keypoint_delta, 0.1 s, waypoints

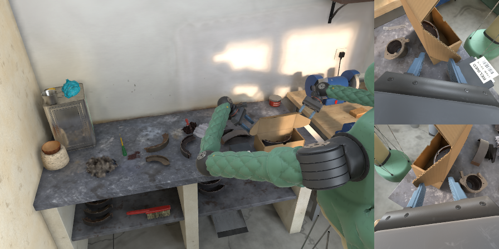R 673 1035 1553, -60 67 -44, -74 -26 62, 56. L 337 1036 1476, 73 67 -15, -41 25 -87, 56. Base. Camera 1209, -2 57 82, 100 4 0

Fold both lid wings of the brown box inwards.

R479496476496498502502501497 L529496486502498503500498503 B500500500
